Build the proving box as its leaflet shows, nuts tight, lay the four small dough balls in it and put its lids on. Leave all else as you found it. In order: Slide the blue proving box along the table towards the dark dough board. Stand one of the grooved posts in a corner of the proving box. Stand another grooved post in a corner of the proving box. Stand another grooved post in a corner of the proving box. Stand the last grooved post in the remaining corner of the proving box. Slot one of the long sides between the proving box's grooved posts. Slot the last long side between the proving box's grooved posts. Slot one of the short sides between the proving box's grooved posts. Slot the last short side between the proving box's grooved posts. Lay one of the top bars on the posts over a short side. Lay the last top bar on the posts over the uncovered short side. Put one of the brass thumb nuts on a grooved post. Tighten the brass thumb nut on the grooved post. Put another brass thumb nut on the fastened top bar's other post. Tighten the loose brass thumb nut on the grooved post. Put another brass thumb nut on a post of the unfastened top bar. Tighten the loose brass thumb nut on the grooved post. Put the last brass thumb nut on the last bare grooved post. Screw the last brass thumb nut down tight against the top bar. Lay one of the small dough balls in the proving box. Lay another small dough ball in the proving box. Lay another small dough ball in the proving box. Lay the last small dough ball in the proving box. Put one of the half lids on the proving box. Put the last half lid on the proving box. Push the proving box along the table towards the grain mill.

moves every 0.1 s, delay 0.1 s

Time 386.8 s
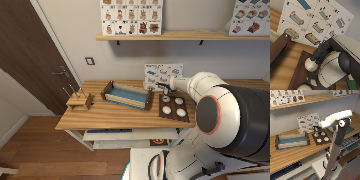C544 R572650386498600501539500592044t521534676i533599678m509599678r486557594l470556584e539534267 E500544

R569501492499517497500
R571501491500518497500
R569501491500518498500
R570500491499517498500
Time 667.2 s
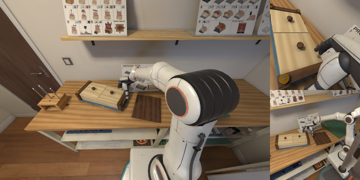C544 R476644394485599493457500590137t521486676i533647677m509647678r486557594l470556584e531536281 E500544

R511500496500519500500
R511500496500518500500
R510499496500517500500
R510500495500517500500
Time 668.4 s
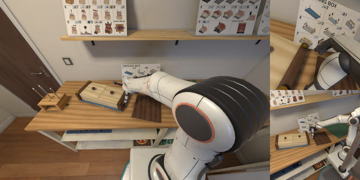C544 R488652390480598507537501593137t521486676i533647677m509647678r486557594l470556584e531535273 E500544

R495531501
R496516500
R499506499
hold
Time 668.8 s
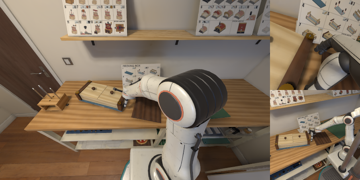C544 R486666390480598507538502592137t521486676i533647677m509647678r486557594l470556584e526537282 E500544

hold
R501509500501500503500t500501501i500499501m500499500
R501520500502500506500t500499500i500502500m500502500
R501524499502500505500m500502500
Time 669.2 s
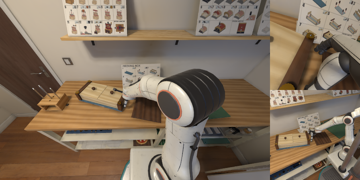C544 R486668390479597508538501592137t521486676i533647677m509647678r486557594l470556584e526537283 E500544

R498521499501500504500
R495514500
R493508501
R490501502
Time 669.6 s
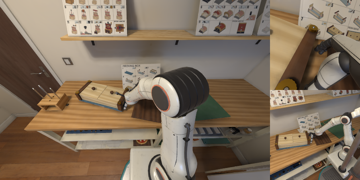C544 R485677390473596509538502592137t521485675i533648677m509649678r486557594l470556584e523539289 E500544

R489499503
R485498505
R480499507t505499500i501500500
R474499509t509500501i504500500
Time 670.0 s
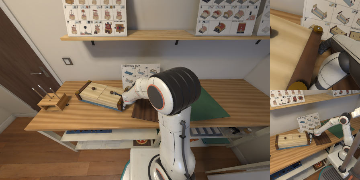C544 R480678392473596509538502592137t514485675i530648677m509649678r486557594l470556584e521541291 E500544

R469500511t515500502i508500501
R469500511501498500500t517499502i508500501
R472499509t518500501
R472499509t518500501i507500500
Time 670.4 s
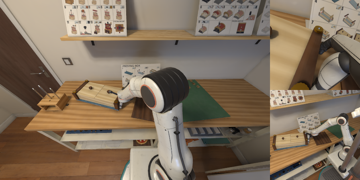C544 R471678396474596509538502593137t514485675i530648677m509649678r486557594l470556584e517543294 E500544

R472499509t517500501i507500500
R474498509t517501501
R478498508501500501500i505500500
R485498505t515501501i504500500
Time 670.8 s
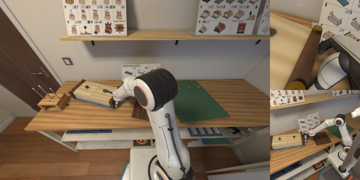C544 R463678399474596508537502593137t520484675i534648677m509649678r486557594l470556584e512546298 E500544

hold
Ri503499500
Rt512502501i502497501
R494497502i501495502
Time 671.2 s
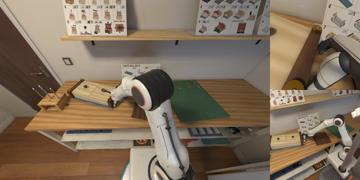C544 R459678400474596508536502593137t523484675i535648677m509649678r486557594l470556584e511547299 E500544

R486497504i501493502
R477498507t512502501
R470498508
R469498508t514504502i503494502
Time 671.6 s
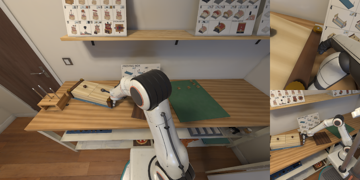C544 R456678402473596509536501593137t520483675i533645678m509649678r486557594l470556584e509548300 E500544

R470498508
R470498508i503492502
R470498508t513505502
R471498508500501501500
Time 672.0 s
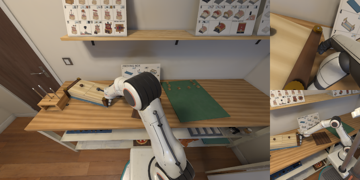C544 R445678405474596509537501593137t522483675i533644679m509649678r486557594l470556584e503552303 E500544

R471497508t512506502i503494502
R470497508i503493502
R470498508t512506502i503495501
R470497508t512506502
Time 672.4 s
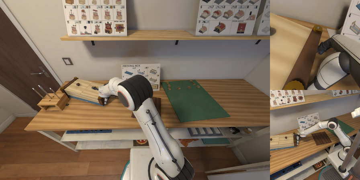C544 R435678408474596509537502593137t522484675i533641679m509649678r486557594l470556584e498557305 E500544

R473497507t511506502i503498500
R476497507i503497501
R484497504i503498501
Rt511505502i503497501
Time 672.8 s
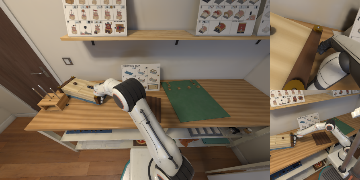C544 R426678411474596508537502593137t522485675i533641679m509649678r486557594l470556584e493562308 E500544

hold
Rt510504501
R497497500501501501500i503497500
R502496499t509504501
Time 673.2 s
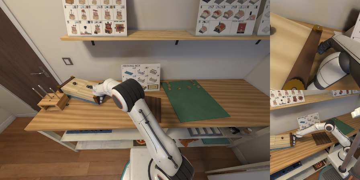C544 R424678412474596508537502593137t523486676i533641679m509649678r486557594l470556584e493563308 E500544

R509494497t509503501i502497501
R514485496t507502501i501495502
R516476495t503500500i499503500
R514466495t495498500i498509498
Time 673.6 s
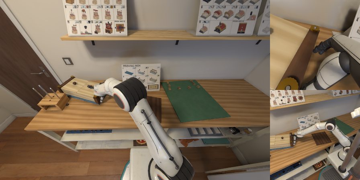C544 R428676410473596509537501593134t531488677i536638680m509649678r486557594l470556584e496559306 E500544

R513459495t492497499i498510497
R515455491500497498500t492497499i499506498
R521456483500493496500
R530463470499487493500
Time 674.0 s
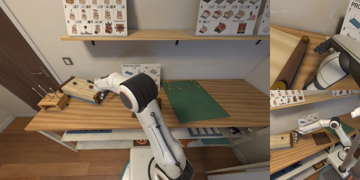C544 R433660408473596510536501593137t523486676i533645678m509649678r486557594l470556584e503551299 E500544

R537473460499482490500
R541479453500478488500
R541483452499477488500
R539486455499479489500
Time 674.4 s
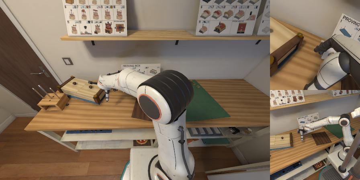C544 R448647392484599505512497599137t522485675i533645678m509649678r486557594l470556584e518539283 E500544

R535488461499482490500
R525491471499487492500
R516494481498492495500
R508498491498496497500
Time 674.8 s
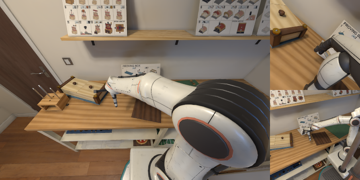C544 R462641376497600504485496599137t521485675i533645678m509649678r486557594l470556584e531534268 E500544

hold
R501500499
hold
hold
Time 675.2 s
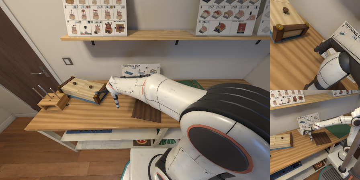C544 R464641373500600502482498598137t521485675i533645678m509649678r486557594l470556584e533533266 E500544

hold
hold
hold
hold
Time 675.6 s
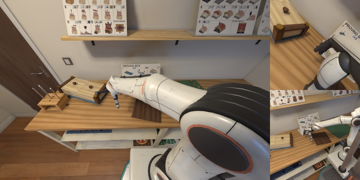C544 R464641373500600502482498598137t521485675i533645678m509649678r486557594l470556584e533534266 E500544

hold
hold
hold
hold
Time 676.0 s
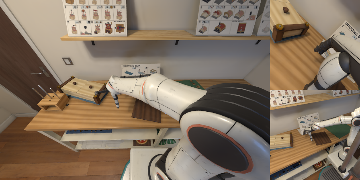C544 R464641373500600502482498598137t521485675i533645678m509649678r486557594l470556584e533534266 E500544

done
